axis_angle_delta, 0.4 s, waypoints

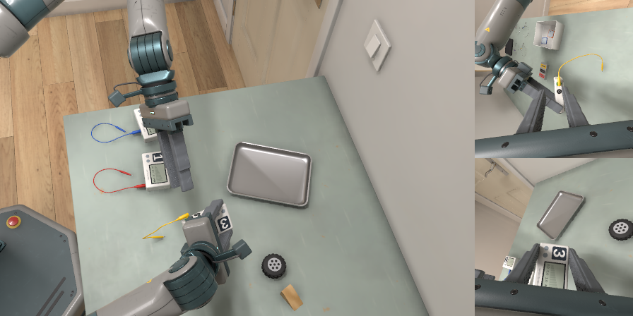R 643 268 149, -13 76 -64, 61 -45 -66, 59. L 548 262 236, 54 -50 -68, -67 23 -70, 34. Camera 795 -156 1154, -16 49 -86, 89 45 9

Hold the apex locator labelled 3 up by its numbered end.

right position: 0.7 0.2 0.8; rotation: 0.10 0.85 -0.52 4.8; gripper: 5.0
left position: 1.5 -1.3 -2.0; rotation: 0.78 -0.28 -0.55 5.9
